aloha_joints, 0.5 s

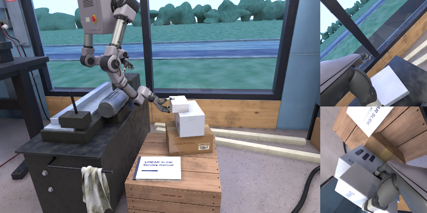R joints -35 4 74 -102 -32 -47, 225 -374 615, 78 -63 4, 3 -3 -100, 60, tips 15 3 126, 23 78 125, 5 78 125, -14 78 122, -34 77 108. L joints -17 3 115 -12 -68 27, 362 319 721, -7 -3 -100, -91 -41 8, 96, tips 15 37 107, 29 -132 105, 5 -132 107, -19 -132 103, -44 -122 86. Torso joints 411. Base. Camera -746 -1289 1143, 63 68 -37, 72 -69 -4
[-0.305, 0.049, 2.012, -0.205, -1.192, 0.472, 1.00, 0.015, 0.037, 0.107, 0.029, -0.132, 0.105, 0.005, -0.132, 0.107, -0.019, -0.132, 0.103, -0.044, -0.122, 0.086, -0.619, 0.070, 1.288, -1.787, -0.550, -0.813, 0.62, 0.015, 0.003, 0.126, 0.023, 0.078, 0.125, 0.005, 0.078, 0.125, -0.014, 0.078, 0.122, -0.034, 0.077, 0.108, 0.411, 0.000, 0.000, 0.000]

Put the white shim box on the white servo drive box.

[-0.306, 0.049, 2.012, -0.205, -1.192, 0.473, 1.00, 0.015, 0.037, 0.107, 0.029, -0.132, 0.105, 0.005, -0.132, 0.107, -0.019, -0.132, 0.103, -0.045, -0.124, 0.083, -0.620, 0.071, 1.290, -1.787, -0.551, -0.812, 0.99, 0.015, -0.011, 0.124, 0.025, 0.099, 0.125, 0.005, 0.099, 0.125, -0.015, 0.098, 0.121, -0.038, 0.097, 0.106, 0.411, 0.000, 0.000, 0.000]
